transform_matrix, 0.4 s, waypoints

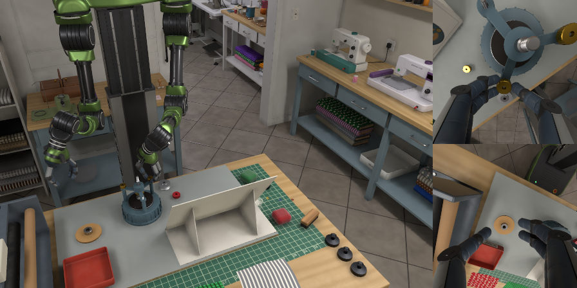R 451 -411 1085, -1 0 -100, -47 88 1, 45, tips 0 -32 145, 12 30 146, -12 30 146. L 478 -81 1003, 0 -1 -100, -75 -66 0, 18, tips 0 19 146, 12 -17 147, -12 -16 147. Base. Camera 1696 -336 1971, -76 35 -55, 42 91 0
right matrix: -0.884 -0.467 -0.009 0.451 -0.467 0.884 0.004 -0.411 0.007 0.008 -1.000 1.085; gripper: 0.045; thumb: 0.000 -0.032 0.145; index: 0.012 0.030 0.146; middle: -0.012 0.030 0.146
left matrix: 0.660 -0.751 0.003 0.478 -0.751 -0.660 -0.007 -0.081 0.007 0.002 -1.000 1.003; gripper: 0.018; thumb: 0.000 0.019 0.146; index: 0.012 -0.017 0.147; middle: -0.012 -0.016 0.147
base: 0.000 0.000 0.000

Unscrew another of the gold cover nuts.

right matrix: -0.884 -0.467 -0.009 0.450 -0.467 0.884 0.004 -0.411 0.006 0.008 -1.000 1.085
left matrix: 0.987 -0.163 0.002 0.480 -0.163 -0.987 0.000 -0.082 0.002 0.000 -1.000 1.003; gripper: 0.001; thumb: 0.000 0.012 0.142; index: 0.012 -0.012 0.144; middle: -0.012 -0.009 0.144
